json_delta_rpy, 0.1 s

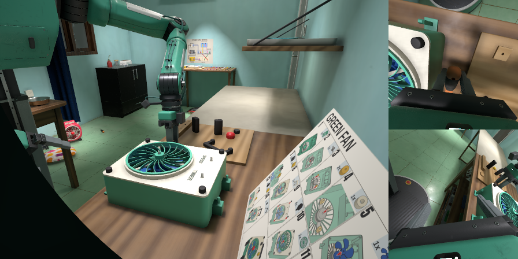R 268 -3 863, -13 81 -57, 60 52 61, 110. L 435 318 822, 11 -13 -98, -28 95 -16, 32. Base. Camera 894 -204 1153, -53 76 -37, 82 57 -1

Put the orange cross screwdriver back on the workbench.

{"left": {"position": {"x": -0.7, "y": -1.9, "z": -8.7}, "grip": 0.20}}
